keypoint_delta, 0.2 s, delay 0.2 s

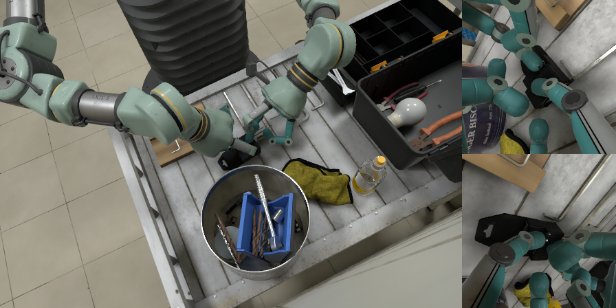R -61 609 320, 37 90 24, 80 -44 41, 10, tips 0 -1 147, 16 9 108, -16 9 109. L -28 607 329, -66 62 -43, -26 35 90, 10, tips 0 -1 146, 16 -10 109, -16 -9 108. Base. Camera 643, -11 90 43, 99 12 0

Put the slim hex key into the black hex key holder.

R492483490474509484478512498t500501499i500500500m500500500 L498511500498507515505499491t500521508i500499500m500500500 B500500500
